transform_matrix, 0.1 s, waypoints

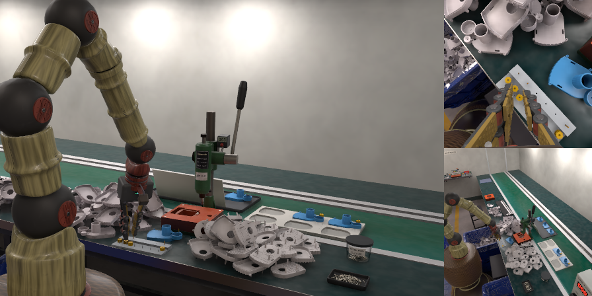R 448 87 55, 19 27 -95, 80 -60 -1, 17. Base. Camera -725 -763 596, 89 42 -20, 43 -90 3
matrix: 0.565 0.803 0.188 0.448 0.758 -0.595 0.265 0.087 0.325 -0.007 -0.946 0.055; gripper: 0.017
base: 0.000 0.000 0.000

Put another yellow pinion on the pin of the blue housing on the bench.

matrix: 0.537 0.824 0.178 0.449 0.779 -0.566 0.271 0.087 0.324 -0.007 -0.946 0.037
